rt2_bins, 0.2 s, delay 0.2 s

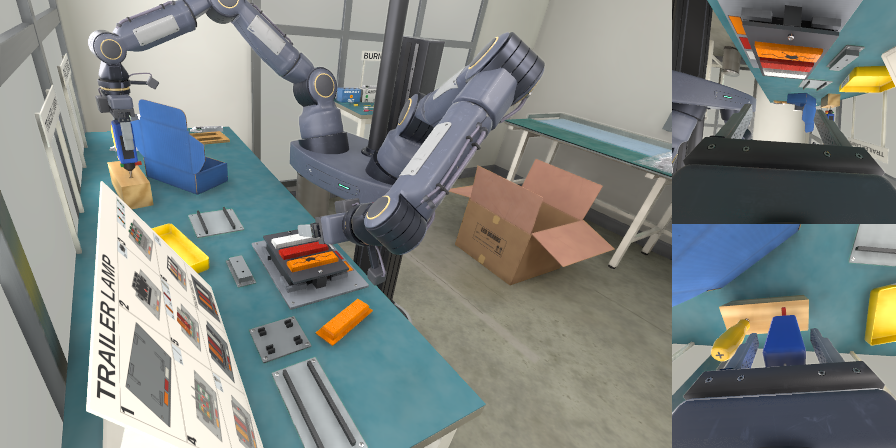R 579 -374 176, 0 0 -100, 15 99 0, 75. L 444 244 159, -26 -82 -50, 95 -30 0, 90. Base. Camera 912 661 525, -66 -56 -50, -68 72 10

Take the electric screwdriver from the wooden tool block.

0 128 128 128 128 128 128 174 128 128 128 128 128 128 46 128 128 128
